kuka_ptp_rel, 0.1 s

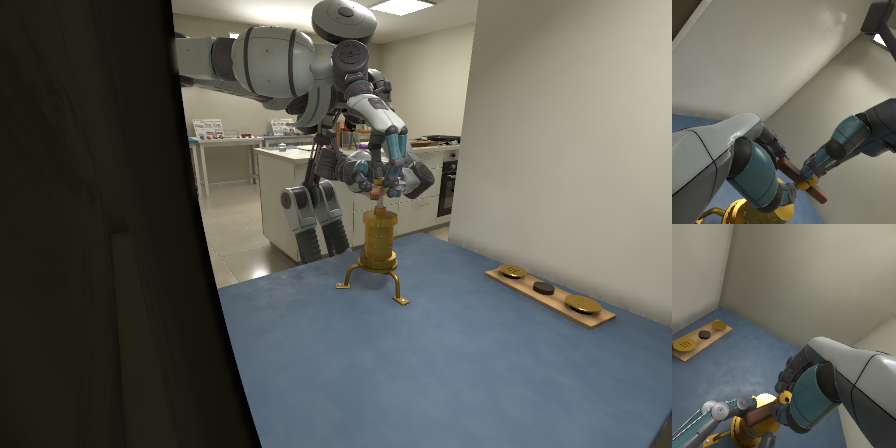R joints -29 100 48 121 62 -68 66, 630 -449 268, 1 0 -100, 94 -34 1, 20, tips 22 37 153, 33 72 153, 11 83 157. L joints 66 -10 -83 97 -34 -92 157, 594 -413 233, 69 -71 -18, -72 -70 0, 33, tips 21 -31 153, 30 -85 155, 6 -85 154. Torso joints 509. Base. Camera 1041 -1027 398, -65 68 -33, 72 69 1

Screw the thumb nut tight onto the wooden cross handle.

R: PTP_REL {A1 0.10, A2 0.12, A3 0.05, A4 0.00, A5 0.13, A6 -0.13, A7 0.01}
R: GRIP(20.8)
L: PTP_REL {A1 -0.02, A2 0.08, A3 0.03, A4 0.15, A5 0.00, A6 -0.04, A7 -0.02}
L: GRIP(46.0)
L: SET_thumb({thumb_x 0.0, thumb_y 1.2, thumb_z 0.0})
L: SET_index({index_x 0.3, index_y -3.1, index_z 0.0})
L: SET_middle({middle_x 0.0, middle_y -1.6, middle_z 0.0})
